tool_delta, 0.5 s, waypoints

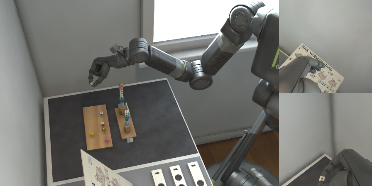R -180 883 940, -48 75 -46, -69 0 72, 1, tips 15 35 124, 16 58 125, 7 44 67, -10 41 60, -22 41 54. L 225 701 392, -64 18 75, 76 -1 65, 96, tips 15 12 123, 21 -106 124, 4 -106 125, -13 -107 122, -28 -104 102. Base. Camera 1088, 0 71 71, 100 0 0

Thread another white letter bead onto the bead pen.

R483386484474500530499t501505498i501495499m500500499r500500500l500500500 L500500499 B500499500
